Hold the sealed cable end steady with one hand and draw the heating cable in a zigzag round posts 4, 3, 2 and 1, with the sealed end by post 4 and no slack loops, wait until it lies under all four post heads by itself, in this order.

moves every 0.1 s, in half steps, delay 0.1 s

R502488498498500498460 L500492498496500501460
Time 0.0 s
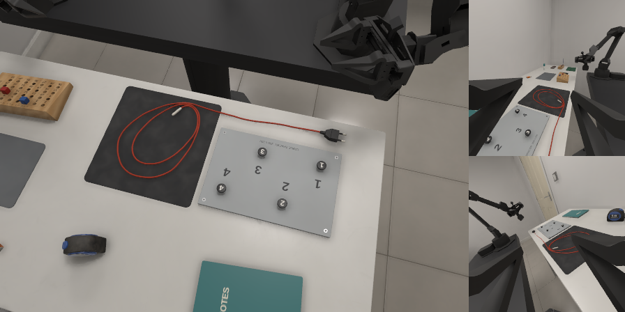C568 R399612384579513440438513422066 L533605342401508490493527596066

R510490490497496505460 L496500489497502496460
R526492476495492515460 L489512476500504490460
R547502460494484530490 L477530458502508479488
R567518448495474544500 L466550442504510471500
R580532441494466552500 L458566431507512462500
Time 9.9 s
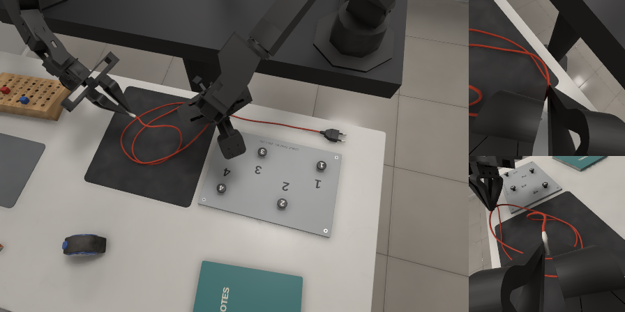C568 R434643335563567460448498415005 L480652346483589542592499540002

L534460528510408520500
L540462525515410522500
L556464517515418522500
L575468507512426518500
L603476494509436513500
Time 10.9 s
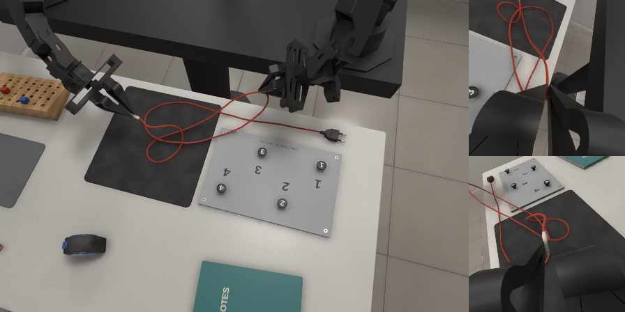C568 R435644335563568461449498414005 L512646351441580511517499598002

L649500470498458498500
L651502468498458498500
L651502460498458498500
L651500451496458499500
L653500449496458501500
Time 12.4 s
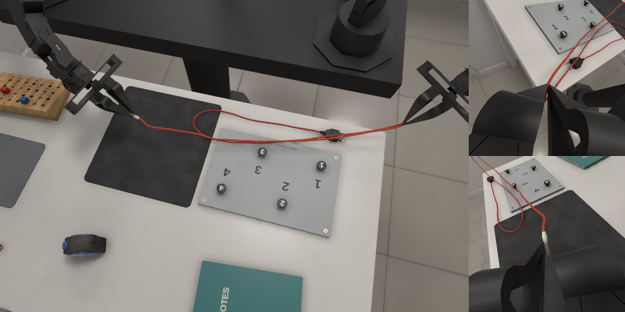C568 R435644335563568461449498414005 L589649331445579472453499588002

L540492486
L530492488
hold
hold
hold
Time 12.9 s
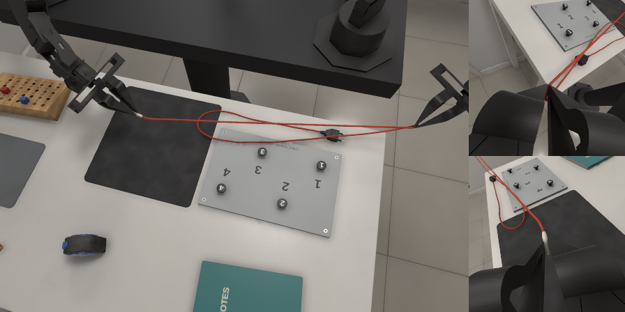C568 R437644336563568462450498413005 L594649330445579473454498589002

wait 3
R494480491497504496500 L509506494499492496500
R492484500 L499522494501486496500
R491482506 L491542487503476495500
R487476509 L486558482505470495500
R492468510493504495500 L489564474503466495500
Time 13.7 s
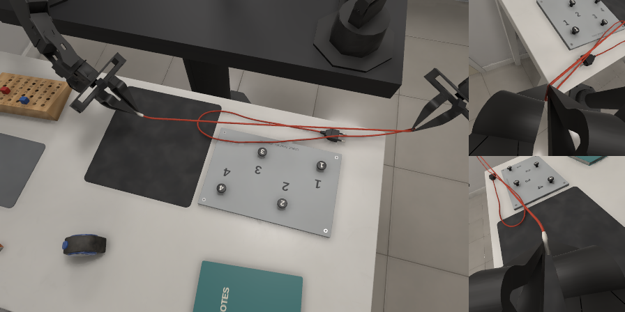C568 R436647338563569463450499414005 L593654328449580469446498584002

R496464513491504494500 L491562467503466493500
R501478516488506490500 L496548452501472494500
R502496520490508490500 L497530435497482495500
R502516520491508487500 L495516425
R502530518494504489500 L496506419
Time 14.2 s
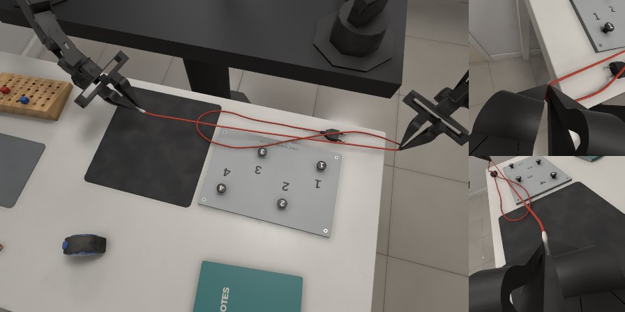C568 R436650342564566460449497414005 L590664322456582463433498575002

R500538512 L495500424
R499548504501508494500 L494496430495498497500
R500542500501520494500 L496494438
R500530498499532496500 L498492447
R502518500502530498500
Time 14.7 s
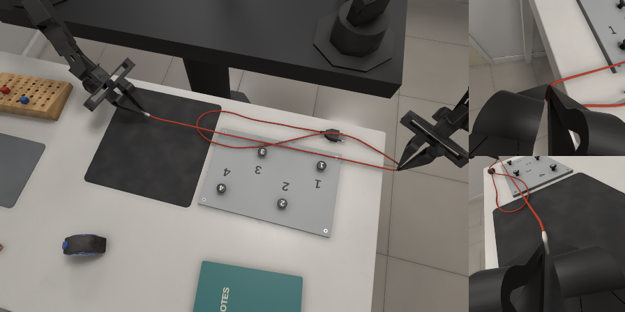C568 R436659344564562455445497416005 L588666310457582463433498574002

hold
L504490481
hold
R499490496498502498500 L505490485496498499522
hold
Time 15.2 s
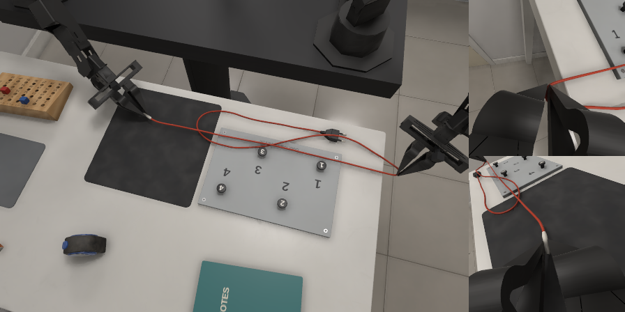C568 R436662345559563449436498423005 L588666308457582462432499574010

hold
hold
R501488496498498498500 L505486487
R504482487495488497500 L505472485495500497500
R504476479495480495500 L501456485
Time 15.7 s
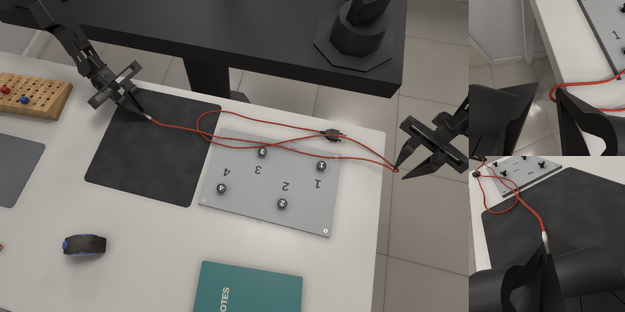C568 R436662345559563450436498423005 L588666308457582462432499573024

R503472473493482495500 L489436488493502497500
R500470469493488497500 L468424492492508500500
R502474467496490501500 L427428500493518504500
R506476458499490504500 L384442509495526507500
R503476444499490506500 L350452514494534509500
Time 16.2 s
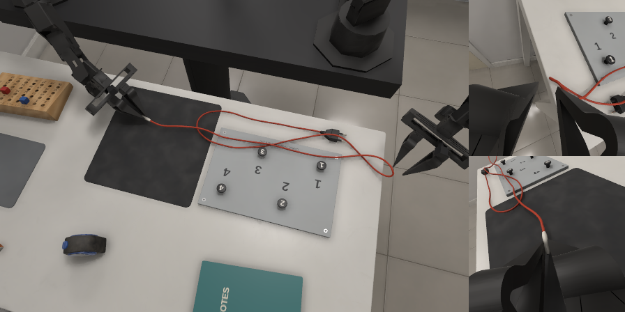C568 R436661342564563456444499417005 L582657308455581463435498576024

R499476433500494510500 L333456513492538512500
R496478427500502512500 L331456511491538514500
R498478427501512514500 L333456511489538515500
R502476428501516514500 L334454505485538517500
R504476428499518515500 L331454499483536518500
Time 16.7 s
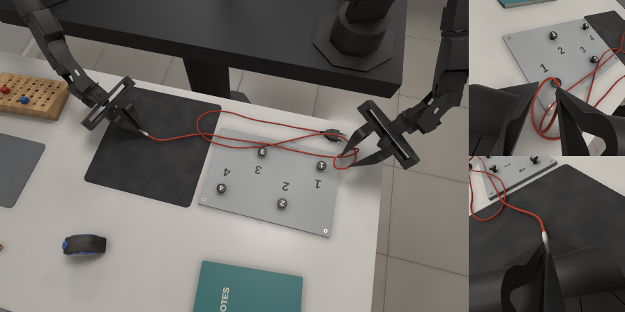C568 R435661332558570459441501419005 L550652311441576474456496590024

R502476430499510515500 L330456497483534518500
R499478435498504513500 L330462497485530515500
R498482449498500509500 L330478507491522506500
R496484460 L331492520495514495500
R494482471 L331500530499506484500
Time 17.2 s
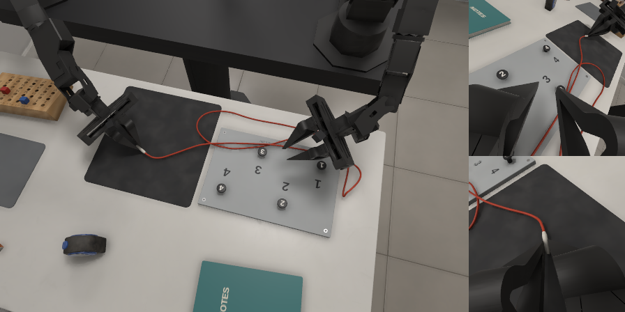C568 R435662322549577458436498423005 L518647313430570483475499597024

L330504536502502479500
L330504538501500475500
L328504538499502476500
L336504537498504478500
L351508532496504480500
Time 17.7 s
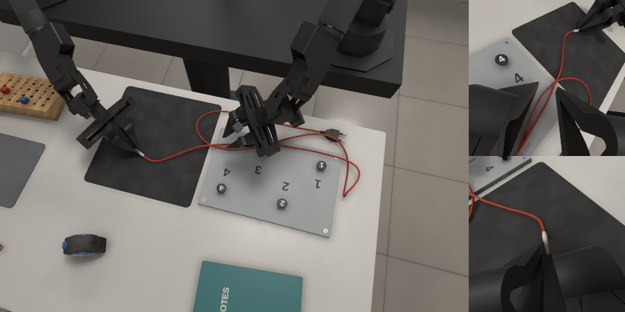C568 R434663321548577458436498423005 L486651322443581488474496596024

L387520516
L423528501493504493500
L455524491
L475512487
L481498487
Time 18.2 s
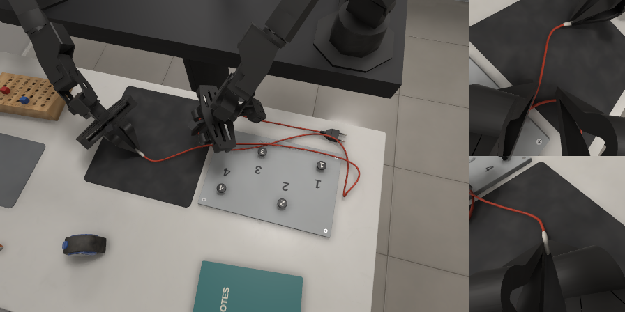C568 R434663321548577458436498423005 L469659327450586489475499597024

hold
hold
hold
L491486487
L498494480497500505500
L503504473497498505500
